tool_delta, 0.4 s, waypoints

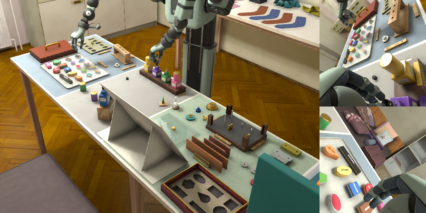R -471 826 1847, -7 100 -6, -63 -9 -77, 24, tips 12 21 105, 20 57 106, 5 58 106, -8 34 55. L -14 824 1676, 0 100 1, 98 0 -20, 2, tips 12 -33 105, 20 -47 106, 5 -48 105, -9 -34 55. Base. Camera 942, 0 56 83, 100 0 0

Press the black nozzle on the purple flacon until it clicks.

R500500500500500500501t500500500m500500500r500500500 L500501506500500500498t501491498i499507499m500505499r500500500 B500500500
